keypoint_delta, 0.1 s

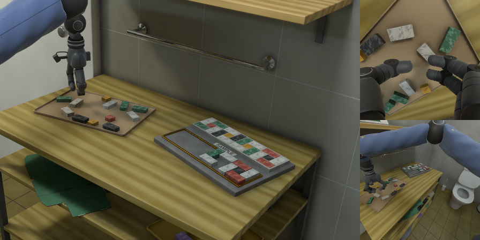R -350 726 1672, 0 100 0, -39 0 92, 26, tips 0 -25 159, 15 23 160, -15 23 160. Base. Camera 793, 2 44 90, 100 -5 0

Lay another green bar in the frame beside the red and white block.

R461511527493501504508500499t500500500i500500500m500500500 B500500500
